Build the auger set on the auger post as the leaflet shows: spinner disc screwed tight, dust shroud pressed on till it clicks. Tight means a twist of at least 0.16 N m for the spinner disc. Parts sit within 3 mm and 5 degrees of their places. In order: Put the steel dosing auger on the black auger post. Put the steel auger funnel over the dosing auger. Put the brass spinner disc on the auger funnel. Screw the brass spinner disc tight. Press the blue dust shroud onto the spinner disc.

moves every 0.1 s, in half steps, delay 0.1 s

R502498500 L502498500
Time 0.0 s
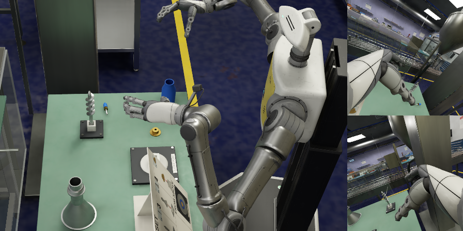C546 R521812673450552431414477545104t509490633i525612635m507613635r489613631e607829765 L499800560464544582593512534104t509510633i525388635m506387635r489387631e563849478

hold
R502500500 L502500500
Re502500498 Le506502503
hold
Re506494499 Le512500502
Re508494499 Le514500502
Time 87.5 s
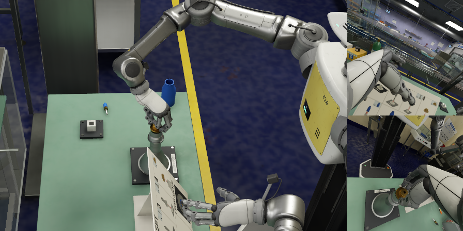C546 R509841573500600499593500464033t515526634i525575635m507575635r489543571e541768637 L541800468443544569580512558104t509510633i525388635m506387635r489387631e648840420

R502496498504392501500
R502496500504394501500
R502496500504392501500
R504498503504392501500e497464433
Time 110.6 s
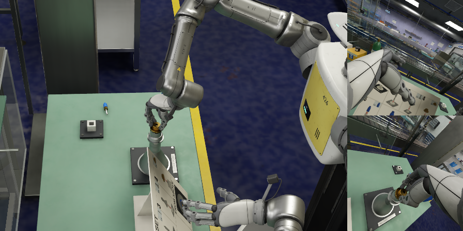C546 R509840573500600500425500566021t515531634i527567636m507568635r489546560e543743627 L541800468443544569580512558104t509510633i525388635m506387635r489387631e648841420

R503456505498502502500t499496500i500505499m500505500r500499501
R507448507495508505500t499493500i499510500m500508500r500498505
R512466528491516509500t499491500i499512500m500511500r500499506e514476526
R523500554488524512500t498490500i499512500m500511500r500499506
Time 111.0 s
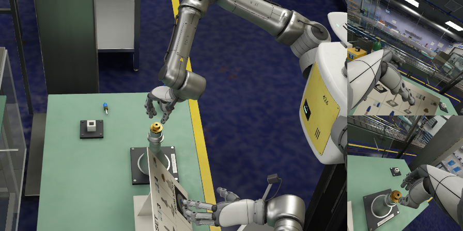C546 R510832575496600496429500570035t514525634i526576635m507576635r489545564e546737631 L541800468443544569580512558104t509510633i525388635m506387635r489387631e648840420

R532526575486526516500t498490500i500511500m500511500r500499506
R536542588486526516500t498489500i500511500m500511500r500499505
R539548594488526514500t498489500i500511500m500511500
R541548595490526515500t498489500i500511500m500511500
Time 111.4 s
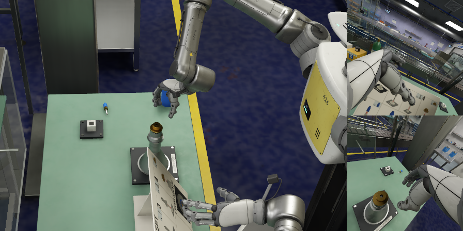C546 R516838590484598489442500581059t512514634i526588635m507589635r489544570e549739641 L541800468443544569580512558104t509510633i525388635m506387635r489387631e648840420

R543542595492526517500i500508500
R543532597491528519500
R543526599491528519500e529522563
R542522601493528519500e532520559
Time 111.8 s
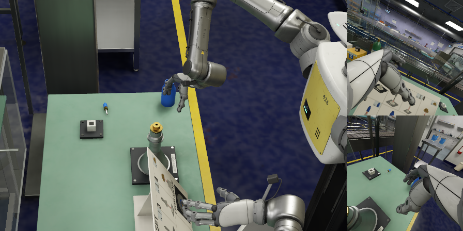C546 R525847613467593486462501592077t511504634i526597635m507598635r489544571e555746660 L541800468443544569580512558104t509510633i525388635m506387635r489387631e648841420

R542522601495528520500
R543524599495528520500
R541530599495528520500
R539534598497526520500
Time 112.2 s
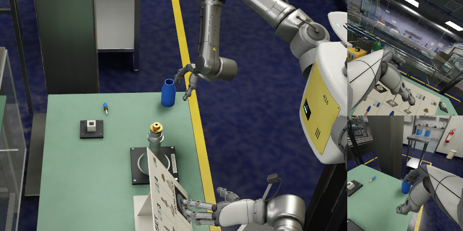C546 R534853635451586490482501598077t511504634i526597635m507598635r489544571e565752674 L541800468443544569580512558104t509510633i525388635m506387635r489387631e648841420

R535538594499526520500e529536540
R532546589499528520500e518540529
R518544569499526518500
R506536543502522516500
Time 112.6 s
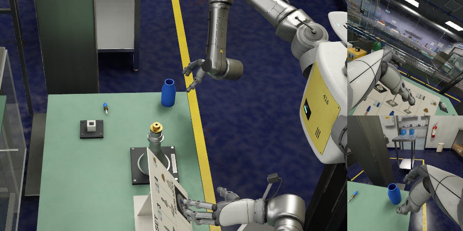C546 R539861652439579499499501600077t511504634i526597635m507598635r489544571e570758681 L541799468443544569580512558104t509510633i525388635m506387635r489387631e648841420

R499522522502514512500
R499512508501508506500
hold
R502500500
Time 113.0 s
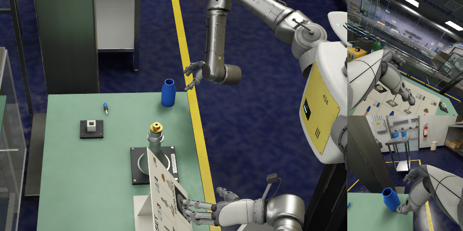C546 R539865657433574505508500600077t511504634i526597635m507598635r489544571e568765681 L541800468443544569580512558104t509510633i525388635m506387635r489387631e648840420

hold
hold
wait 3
R502500498
hold
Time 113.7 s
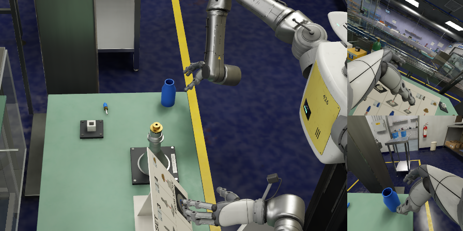C546 R539865657433574505508500600077t511504634i526597635m507598635r489544571e568766681 L541800468443544569580512558104t509510633i525388635m506387635r489387631e648841420

hold
R498502500
R488516500
R476530501
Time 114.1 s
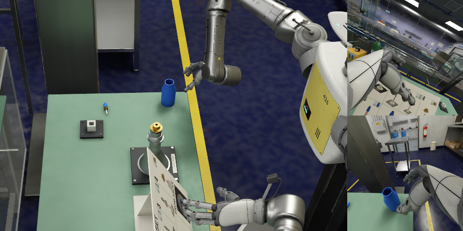C546 R538866657433574505508500600077t511504634i526597635m507598635r489544571e568766680 L541800468443544569580512558104t509510633i525388635m506387635r489387631e648841420

R467538503500502500500
R465542503
R469536502
R474530500
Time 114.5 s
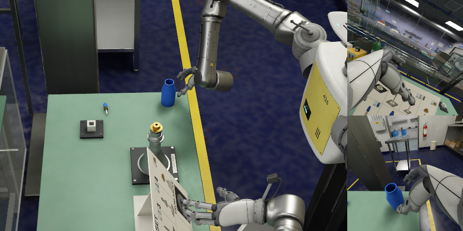C546 R530875657434574506509500600077t511504634i526597635m507598635r489544571e563773676 L541800468443544569580512558104t509510633i525388635m506387635r489387631e648840420

R475528503
R475528503
R479524503
R484520502
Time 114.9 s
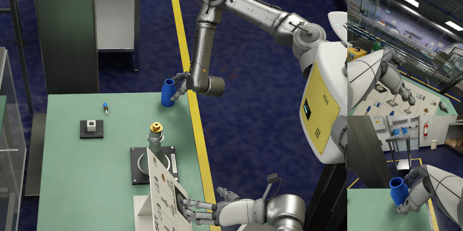C546 R525881658433574506509500600077t511504634i526597635m507598635r489544571e561776674 L541800468443544569580512558104t509510633i525388635m506387635r489387631e648840420

R492510501
hold
R502498500
hold
Ri500498500m500498500
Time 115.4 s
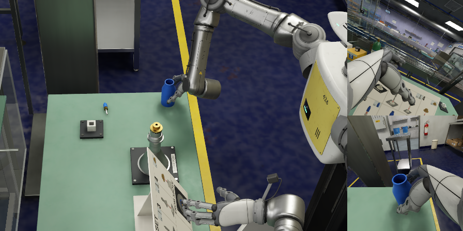C546 R523884658434574506509500600077t511504634i526597635m507598635r489544571e560778673 L541800468443544569580512558104t509510633i525388635m506387635r489387631e648840420

Rt501503500i500494500m500495500
hold
Ri500495500m500495500
Rt501503500i500495500m500495500
Rt501503500i500495500m500495500
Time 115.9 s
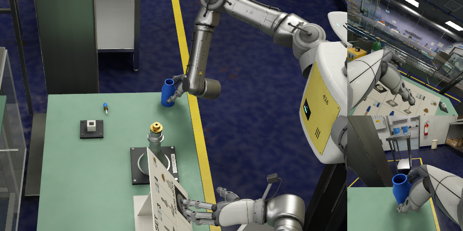C546 R523884658434574506509500600069t511507634i526592635m507593635r489544571e560778673 L541800468443544569580512558104t509510633i525388635m506387635r489387631e648841420

Rt501504500i500495500m500495500
Rt501504500i500495500m500495500
Rt501504500i500495500m500495500
Rt501504500i500495500m500495500
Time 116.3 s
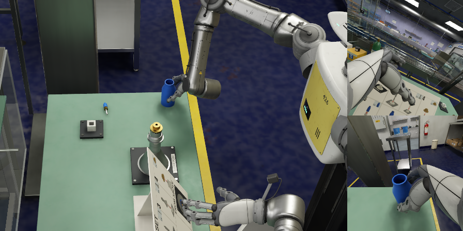C546 R523884658434574506509500600059t512511634i526586635m507586635r489544571e560778673 L541800468443544569580512558104t509510633i525388635m506387635r489387631e648841420

Rt501505500i500495500m500495500
Rt500501500i500499500m500499500
Rt501517498i499493499m499493498r500500499
Rt503533493i498486497m499486495r500500497
R502496500t504543488i498480495m499481493
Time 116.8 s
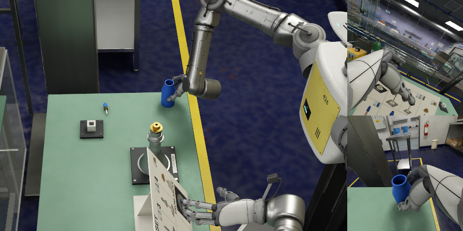C546 R523884658434575506509500600052t513514634i526582635m506582635r489544570e560778673 L541800468443544569580512558104t509510633i525388635m506387635r489387631e648841420

R502486500t504541489r500500497e495486495
R500472498t504542488i498477494m500478493r500500497e500480502
R497456490500492500500t504542488i498477495r500500497e507470507
R495448477500484500500t504542488r500500497e507458507
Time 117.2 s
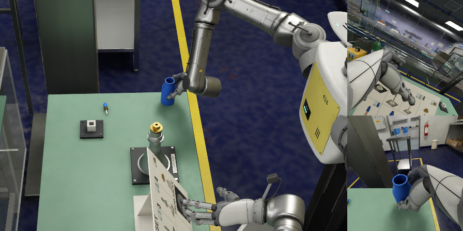C546 R522880657434575505508500600050t513515634i526582635m507582635r489544566e560775674 L541800468443544569580512558104t509510633i525388635m506387635r489387631e648841420

R488442454500480500500t504542488i497478495r500501497
R481440435500478502500t504543488m499479494r500501497
R479440420500478502500t504543488r500501497
R478438414500478500500t504543488
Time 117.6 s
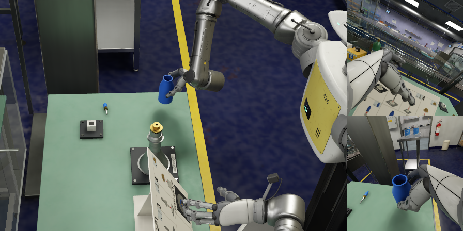C546 R518866643433574494491500600050t513515634i526581635m507581635r489545562e560765672 L541800468443544569580512558104t509510633i525388635m506387635r489387631e648840421

R478436414500480500500t504543488r500501498e480460467
R481432419500480500500t504543488e483460463
R485428421500480500500t504543488r500501499e488456468
R487426421500480502500t504543488e490452470
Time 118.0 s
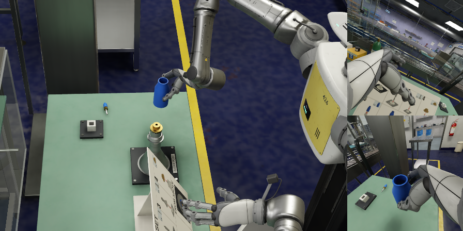C546 R514853627435575485478500597050t513515634i526581635m507581635r489546560e557758667 L541800468443544569580512558104t509510633i525388635m506387635r489387631e648841420

R489426422500480502500t504543488
R491426422500480500500t504543488
R493428422500480500500t504543488
R495432419500480500500t504543488
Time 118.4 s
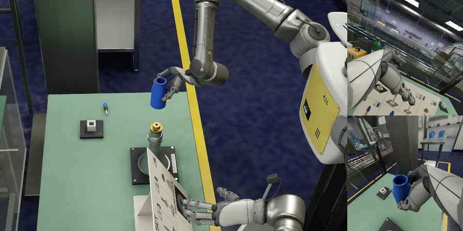C546 R511837609438575476464500593050t513515634i526581635m507581635r489546560e555748661 L541800468443544569580512558104t509510633i525388635m506387635r489387631e648841420

R496436413498480500500t504543488e492458458
R497440411498480500500t504543488e491462452
R497450407500478502500t504543488e485470447
R499462407500478502500t504543488e483480447
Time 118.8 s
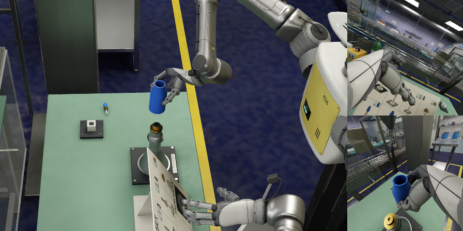C546 R510824589442575467450500587050t513515634i526581635m507581635r489546560e554738652 L541800468443544569580512558104t509510633i525388635m506387635r489387631e648841420

R500484425498478500500t504543488e487492462
R501504452498478500500t504543488
R501508476498484500500t504543488
R503506490498492500500t504543488
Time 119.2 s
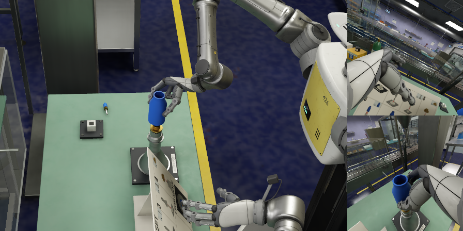C546 R510822573449575458436500577050t513515634i526581635m507581635r489546560e551736643 L541800468443544569580512558104t509510633i525388635m506387635r489387631e648841420

R502502498t503543488
Rt503543488
Rt503543488
Rt503543488
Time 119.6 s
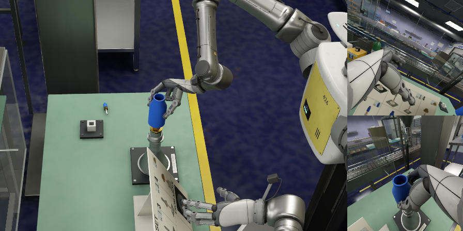C546 R510823573449575457436500576050t513515634i526581635m507581635r489546560e550737643 L541800468443544569580512558104t509510633i525388635m506387635r489387631e648841420

Rt503543488
Rt503543488
Rt503543488
R503498505t503543488
Rt503543488
Rt503543488
Rt503543488
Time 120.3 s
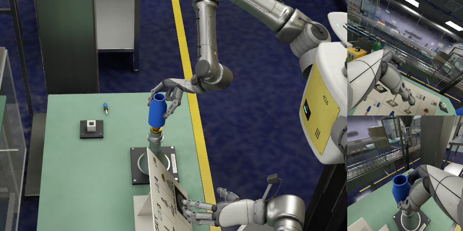C546 R510823573449575457436500576050t513515634i526581635m507581635r489546560e550737643 L541800468443544569580512558104t509510633i525388635m506387635r489387631e648841420

Rt503543488
R502502502502498500500t503543488
R499512504503498496500t503543488
R497522506503500494500t503543488
R499528506505502497500t503543488
R499532506502500498500t503543488
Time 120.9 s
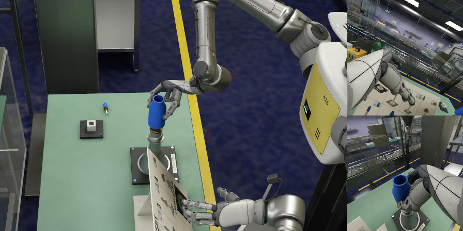C546 R509826573451576458435501576050t513515634i526581635m507581635r489546560e550738643 L541800468443544569580512558104t509510633i525388635m506387635r489387631e648841420

R501534504t503543488
R504536503500500500500t503543488
R504536503t503543488
R502532502t503543488
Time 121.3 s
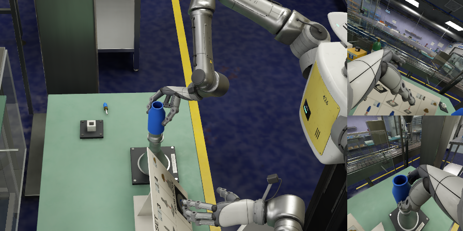C546 R509834574452577459435500576050t513515634i526581635m507581635r489546560e546745640 L541800468443544569580512558104t509510633i525388635m506387635r489387631e648841420

R502526502t503543488e491516491
R504520503t503543488
R504514503t503543488
R502512502t503543488
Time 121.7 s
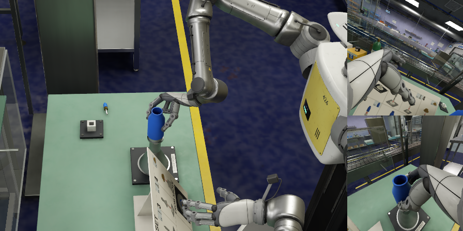C546 R509840574452577459435500576050t513515634i526581635m507581635r489546560e545748639 L541800468443544569580512558104t509510633i525388635m506387635r489387631e648841420

R502514502t503543488
R502514502t503543488
R502512502t503543488
R502512502t503543488
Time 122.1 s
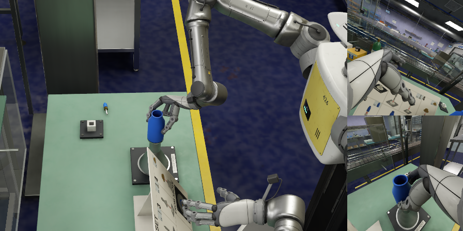C546 R509843574452577459435500576050t513515634i526581635m507581635r489546560e544750638 L541800468443544569580512558104t509510633i525388635m506387635r489387631e648841420

R502516502t503543488
R501518504t503543488
Rt504543488m499479493
Rt504543488
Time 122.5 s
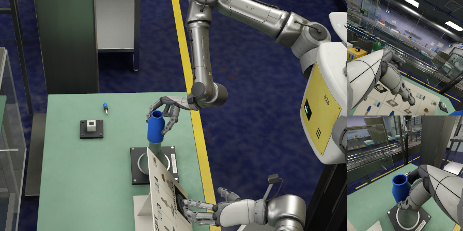C546 R509844574451577458435500576050t513515634i527581635m507581635r489546560e544751638 L541800468443544569580512558104t509510633i525388635m506387635r489387631e648841420

Rt504543488
Rt504543487
R502512502t504543487
R502508502t504543487
R501504504t504543488
R501498504t504543488
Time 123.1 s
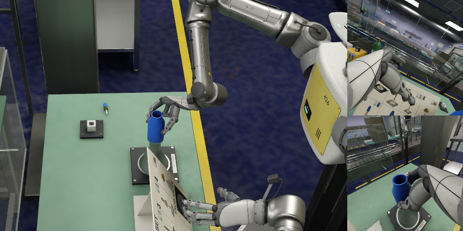C546 R509844574451577458435500576050t513515634i527581635m508581635r489546560e544751638 L541800468443544569580512558104t509510633i525388635m506387635r489387631e648841420

R502494502t504543488
R502490502t504543488
R501488504t504543488
Rt504543488
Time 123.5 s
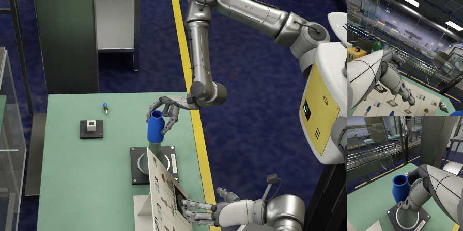C546 R509843574452578459435501576050t513515634i526581635m507581635r489546560e544750638 L541800468443544569580512558104t509510633i525388635m506387635r489387631e648841420

Rt504543488
Rt504543488
Rt504543488
Rt504543488
R504496503t501523496i499489498m500489497
R504500503t500501500i500499500m500499500
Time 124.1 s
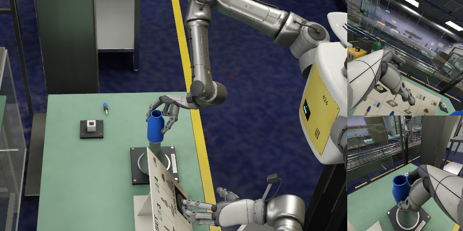C546 R509843574452577459435500576051t513515634i526581635m507581635r489546560e544750639 L541800468443544569580512558104t509510633i525388635m506387635r489387631e648841420

R504500503500502500500t500499500i500501500m500501500
hold
Rt500501500i500501500m500501500
Rt500501500i500501500m500501500
